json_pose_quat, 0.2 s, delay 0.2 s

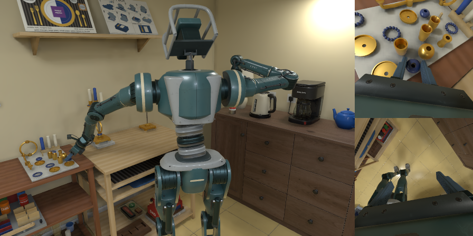R 299 -335 409, 0 0 -100, 0 -100 0, 110. L 445 705 28, 11 70 -71, 99 -16 0, 35. Base. Camera -1042 230 696, 95 -15 -28, -16 -99 -2
{"right": {"position": [0.299, -0.335, 0.409], "rotation": [0.002, -1.000, 0.000, 0.000], "gripper": 0.110}, "left": {"position": [0.445, 0.705, 0.028], "rotation": [0.246, -0.704, -0.599, -0.291], "gripper": 0.035}, "base": [0.000, 0.000, 0.000]}

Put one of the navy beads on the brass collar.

{"right": {"position": [0.300, -0.335, 0.409]}, "left": {"position": [0.446, 0.705, 0.092], "gripper": 0.025}}
